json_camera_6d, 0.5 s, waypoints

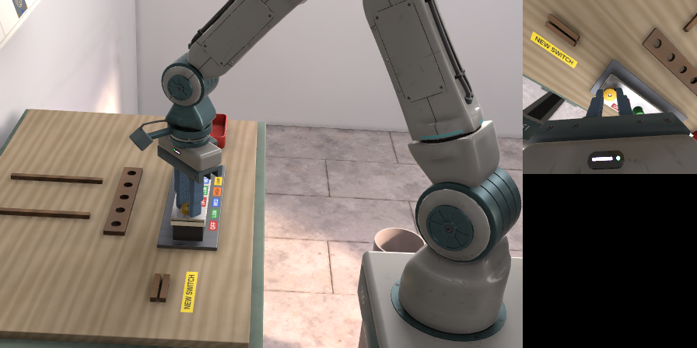R -120 50 1316, -6 87 50, -66 -41 63, 23. Base. Camera 1661, 5 -87 -50
{"arm": {"position": [-0.120, 0.050, 1.316], "rotation": [-0.750, 0.290, -0.594, -0.658, -0.407, 0.633], "gripper": 0.023}, "base": [0.000, 0.000, 0.000]}

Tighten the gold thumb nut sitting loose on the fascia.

{"arm": {"position": [-0.119, 0.050, 1.317], "rotation": [-0.943, 0.119, -0.312, -0.329, -0.486, 0.809], "gripper": 0.000}, "base": [0.000, 0.000, 0.000]}
